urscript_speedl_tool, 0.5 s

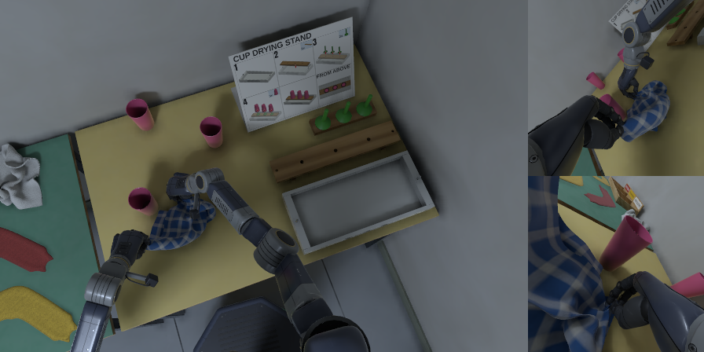R -282 1359 367, -3 100 0, -98 -3 17, 0, tips 16 48 119, 26 53 123, 3 54 123, -10 43 56, -22 42 51. L -355 1206 176, 1 100 9, -8 9 -99, 0, tips 19 -47 122, 25 -57 126, 5 -47 122, -10 -43 56, -22 -42 51. Base. Camera 2173, 0 95 31, 100 0 0

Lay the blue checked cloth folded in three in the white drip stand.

speedl(in_tool([0.001, 0.006, -0.125, -0.01, 0.00, 0.00]), a=5) # right
rq_move(255) # right
set_thumb([0.002, 0.008, -0.002]) # right
set_index([-0.002, -0.008, -0.001]) # right
set_middle([-0.001, -0.005, -0.002]) # right
set_ring([0.000, 0.000, 0.000]) # right
set_little([0.000, 0.000, 0.000]) # right
speedl(in_tool([0.000, 0.000, 0.000, 0.00, 0.00, 0.00]), a=5) # left
rq_move(255) # left
set_thumb([0.000, 0.000, 0.000]) # left
set_index([0.000, 0.000, 0.000]) # left
set_middle([0.000, 0.000, 0.000]) # left
set_ring([0.000, 0.000, 0.000]) # left
set_little([0.000, 0.000, 0.000]) # left
set_base([0.000, 0.000, 0.000])
